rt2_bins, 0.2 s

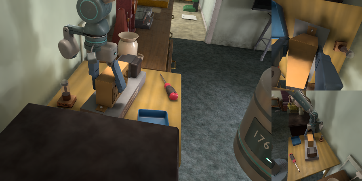R 516 -388 109, -1 0 -100, 75 -66 -1, 75. Base. Camera 672 227 519, -36 -75 -56, -92 39 7

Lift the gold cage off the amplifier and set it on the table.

0 127 128 126 128 128 128 41 128 128 128
